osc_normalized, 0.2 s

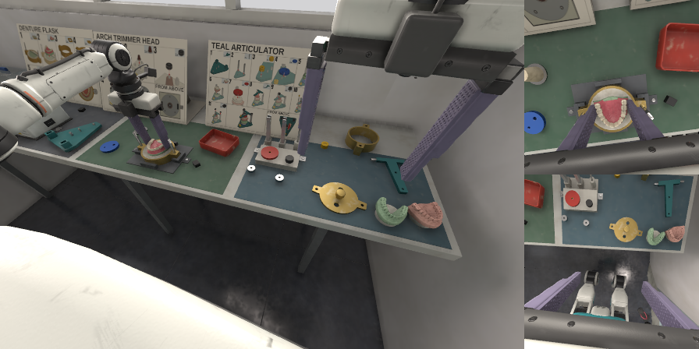R 372 -20 285, 0 0 -100, 0 -100 0, 128. L 497 540 52, 0 -1 -100, 9 -100 1, 64. Base. Camera 143 28 469, 62 24 -75, 36 -93 0

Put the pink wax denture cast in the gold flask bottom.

[0.000, 0.000, 0.000, 0.000, 0.000, 0.000, -1.00, -0.001, 0.001, -0.023, 0.000, 0.000, 0.000, 0.14, 0.000, 0.000, 0.000]
